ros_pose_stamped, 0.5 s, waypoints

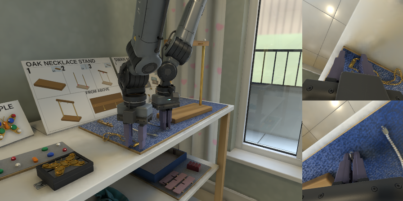R -21 -67 824, 0 0 -100, 80 60 0, 9. L 51 108 829, 1 0 -100, 98 -18 1, 34. Base. Camera -101 678 1108, 17 -96 -24, -98 -18 0
right_pose: {position: {x: -0.0207, y: -0.0668, z: 0.8240}, orientation: {x: 0.448, y: 0.894, z: 0.000, w: 0.001}}
right_gripper: {position: 0.0089}
left_pose: {position: {x: 0.0512, y: 0.1082, z: 0.8293}, orientation: {x: 0.769, y: 0.639, z: 0.001, w: 0.003}}
left_gripper: {position: 0.0338}
base: {forward: 0.0000, left: 0.0000, turn_left: 0.000}

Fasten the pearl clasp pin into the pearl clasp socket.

right_pose: {position: {x: -0.0396, y: -0.0777, z: 0.8606}, orientation: {x: 0.489, y: 0.869, z: 0.044, w: 0.060}}
right_gripper: {position: 0.0000}
left_pose: {position: {x: 0.0467, y: 0.0964, z: 0.8612}, orientation: {x: 0.824, y: 0.567, z: 0.001, w: 0.002}}
base: {forward: -0.0003, left: -0.0001, turn_left: 0.000}
